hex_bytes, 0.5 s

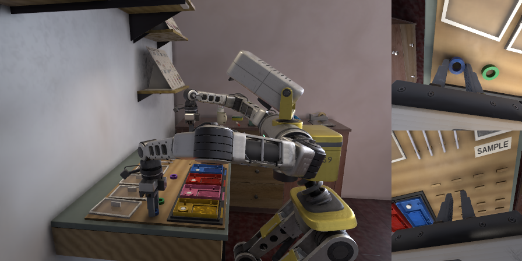R -28 338 1287, 0 100 0, 15 0 99, 17. L -149 454 759, 0 100 0, 15 0 99, 32. Base. Camera 479, 0 24 97, 100 2 0

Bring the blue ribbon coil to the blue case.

800800800800800800D897829A75DA800800800B5B800800800
